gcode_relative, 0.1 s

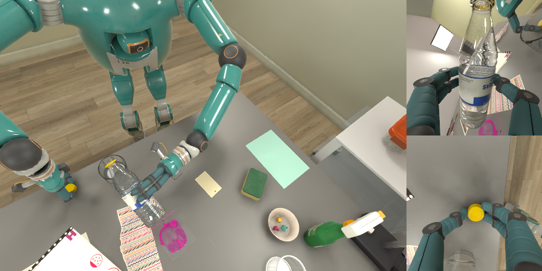R 598 -282 17, 0 -1 -100, -96 -29 0, 23, tips 0 -19 146, 12 20 146, -12 22 147. L 709 -70 122, 49 -87 1, -42 -24 -87, 53, tips 0 39 145, 12 -31 146, -12 -31 146. Camera 910 -1 690, -49 24 -84, 31 95 9

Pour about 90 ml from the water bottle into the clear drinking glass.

T1 G91 G1 X0.1 Y0.0 Z2.0 A0.0 B0.0 C0.0 S27.0
T1 M100 (thumb) 0.0 -1.4 0.1
T1 M100 (index) 0.0 1.6 0.1
T1 M100 (middle) 0.0 1.5 0.1
T2 G91 G1 X0.5 Y0.3 Z-3.9 A1.4 B-2.7 C0.0 S38.2
